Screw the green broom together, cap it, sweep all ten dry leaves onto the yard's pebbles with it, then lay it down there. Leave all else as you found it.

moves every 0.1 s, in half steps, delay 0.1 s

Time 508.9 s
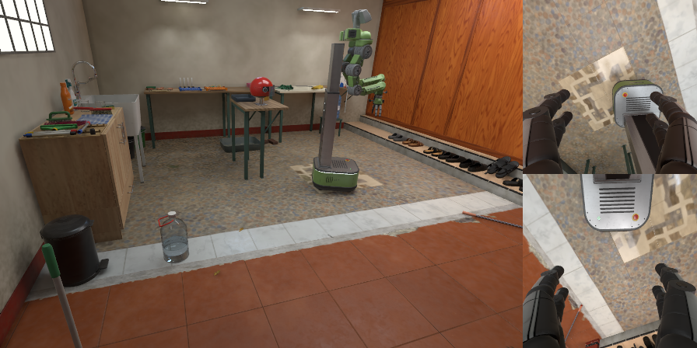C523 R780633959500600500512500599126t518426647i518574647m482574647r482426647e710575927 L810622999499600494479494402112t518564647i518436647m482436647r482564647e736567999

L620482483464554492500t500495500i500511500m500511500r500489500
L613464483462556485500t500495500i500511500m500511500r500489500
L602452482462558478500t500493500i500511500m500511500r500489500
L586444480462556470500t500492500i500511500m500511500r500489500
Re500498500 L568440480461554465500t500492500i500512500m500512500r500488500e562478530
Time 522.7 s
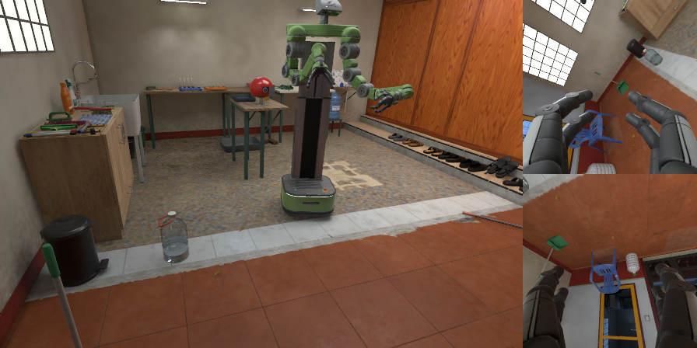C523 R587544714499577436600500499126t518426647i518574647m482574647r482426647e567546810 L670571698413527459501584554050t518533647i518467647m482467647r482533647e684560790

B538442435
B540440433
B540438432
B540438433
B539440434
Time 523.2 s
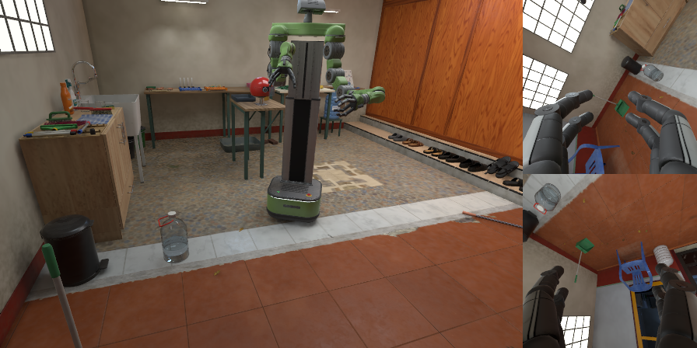C523 R526544705484577438597500476126t518426647i518574647m482574647r482426647e528546803 L604571671406527480513584553050t518533647i518467647m482467647r482533647e637560756

B537443437
L504496505 B535447441
B532452447
B529458453
B524464460
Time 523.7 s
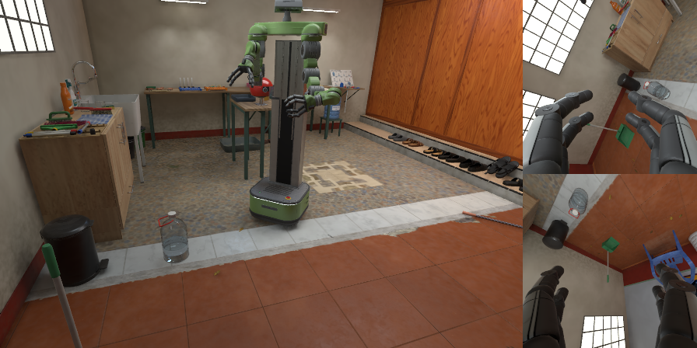C523 R466544710472577442590500456126t518426647i518574647m482574647r482426647e490546805 L534571660404527501524584548050t518533647i518467647m482467647r482533647e586560736

B520472468
B515479476
B509487485
B504494493
B504498495
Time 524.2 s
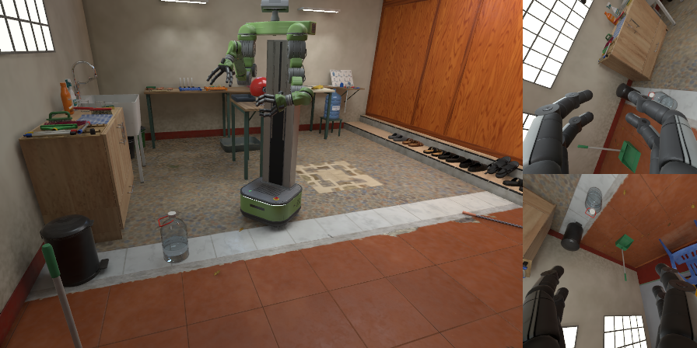C523 R437544717466577446585500447126t518426647i518574647m482574647r482426647e472546809 L499571660404527511530584545050t518533647i518467647m482467647r482533647e560560730

B510495490
B518490482
B526485475
B533481468
B539477461
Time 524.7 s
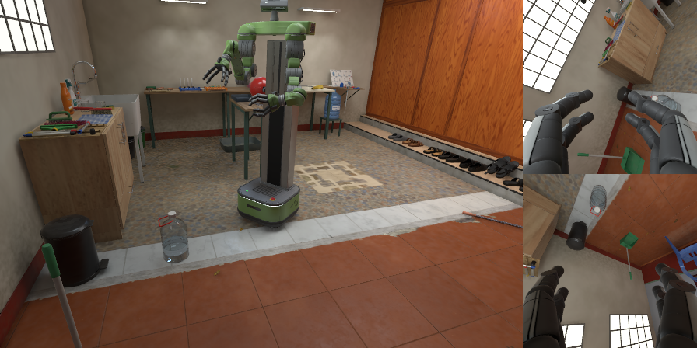C523 R428543718462576447582501442126t518426647i518574647m482574647r482426647e464546808 L488571658405526516531584544050t518533647i518467647m482467647r482533647e549560725

B543474455
B547472451
B551469447
B555467444
B557465441
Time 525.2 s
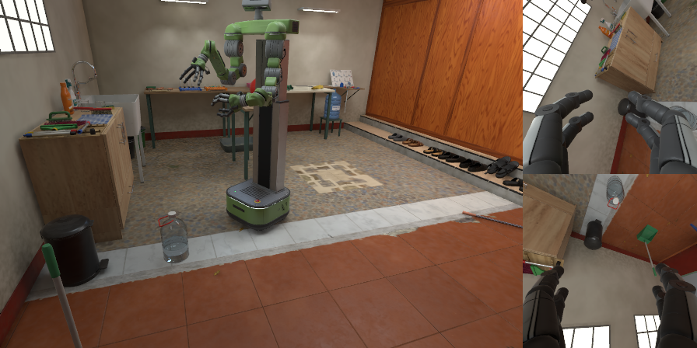C523 R387544725455576454571501430126t518426647i518574647m482574647r482426647e439546808 L436571656409527531538584539050t518533647i518467647m482467647r482533647e509560712

B558464440
B558463440
B557464441
B556466442
B553467444
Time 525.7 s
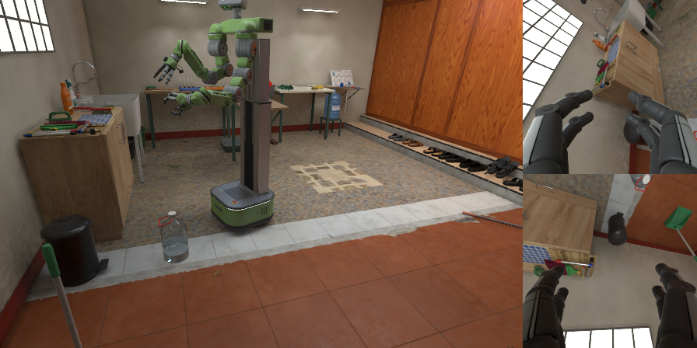C523 R337544743446577465555500417126t518426647i518574647m482574647r482426647e406546814 L370571665418527550545584530050t518533647i518467647m482467647r482533647e454560705

B550469448
B546472452
B542476457
B536479463
B530482470
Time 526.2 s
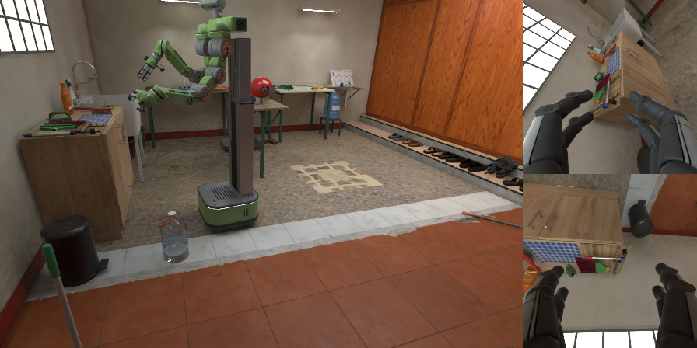C523 R299544768441577475539500408126t518426647i518574647m482574647r482426647e380546824 L318571685428527564550584521050t518533647i518467647m482467647r482533647e407560709

B523486476
B517491483
B509496491
hold
hold
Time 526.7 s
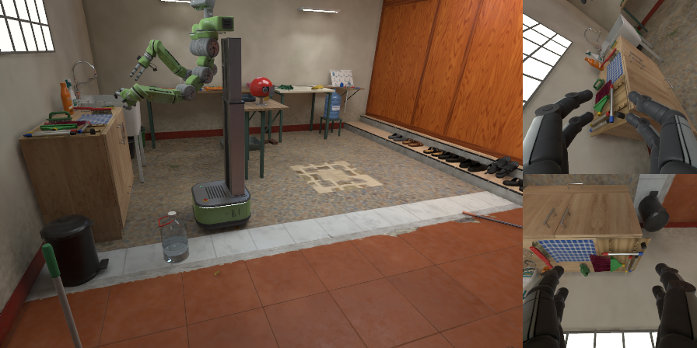C523 R284544781439577480532500405126t518426647i518574647m482574647r482426647e369546830 L296571697433527569552584517050t518533647i518467647m482467647r482533647e387560713

hold
hold
hold
hold
hold
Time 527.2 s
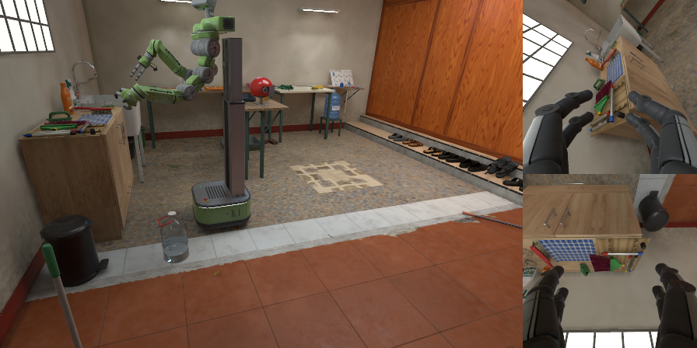C523 R285544780439576480532500405126t518426647i518574647m482574647r482426647e369546830 L297571696433527569551584517050t518533647i518467647m482467647r482533647e387560713

hold
hold
B500500501
B504499508
B511499523
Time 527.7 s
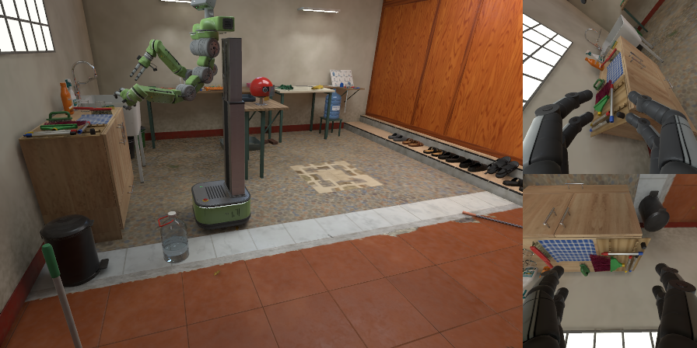C523 R285544780439577480532500405126t518426647i518574647m482574647r482426647e369546830 L297571696433527569551584517050t518533647i518467647m482467647r482533647e387560713

B519498540
B526497555
B532496565
B535497572
B536497573
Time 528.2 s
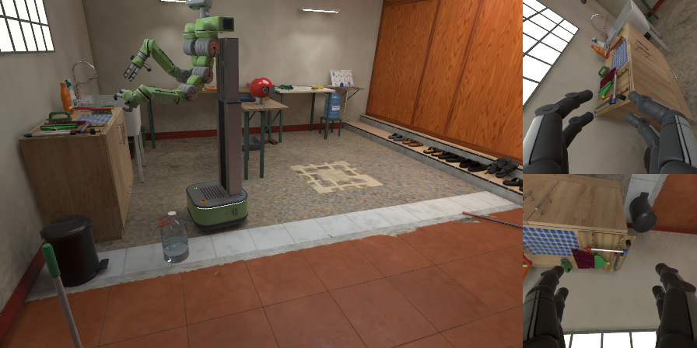C523 R280544758443576471546500411126t518426647i518574647m482574647r482426647e355546820 L305571676423527558548584524050t518533647i518467647m482467647r482533647e391560706

B534497570
B530497563
B524498553
B518498539
B510499522
